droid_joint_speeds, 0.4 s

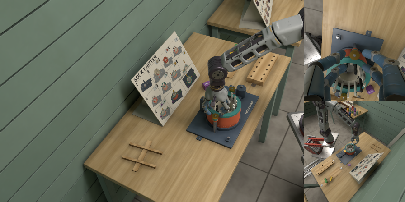R joints 8 15 111 0 54 14, 780 -66 169, -1 0 -100, 93 -37 0, 35, tips 18 -26 147, 18 25 147, -18 26 146, -18 -25 146. Torso joints 312. Camera 1029 940 1335, 2 -69 -72, -99 8 -10

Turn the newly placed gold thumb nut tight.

[-0.01, -0.01, -0.01, 0.01, 0.01, -1.72, 0.72, 0.000, 0.000, 0.000, 0.000, 0.000, 0.000, 0.000, 0.000, 0.000, 0.000, 0.000, 0.000, 0.000]
